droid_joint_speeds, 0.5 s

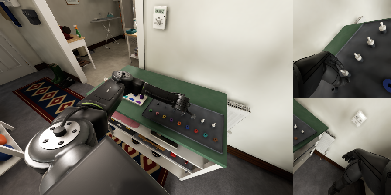R joints -64 76 92 125 87 -82 21, 375 -428 283, 0 0 -100, 100 0 0, 81, tips 13 -10 103, 18 89 104, 3 90 105, -11 90 102, -24 88 86. L joints 77 35 -99 102 35 -64 80, 560 88 33, 5 -1 -100, -100 6 -5, 16, tips 12 -19 104, 13 -59 105, 6 -37 62, -8 -34 55, -18 -33 50. Torso joints 737. Base. Head 38 46. Camera 117 48 558, 55 43 -72, 61 -79 0

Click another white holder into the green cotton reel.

[0.00, 0.00, 0.00, 0.00, 0.00, 0.00, 0.00, 0.00, 0.000, 0.000, 0.000, 0.000, 0.000, 0.000, 0.000, 0.000, 0.000, 0.000, 0.000, 0.000, 0.000, 0.000, 0.000, 0.00, 0.00, 0.00, 0.00, 0.00, 0.00, 0.00, 0.94, 0.000, -0.011, 0.000, 0.000, 0.015, 0.000, 0.000, 0.000, 0.000, 0.000, 0.000, 0.000, 0.000, 0.000, 0.000, 0.000, 0.000, 0.000, 0.000, 0.00, 0.00]
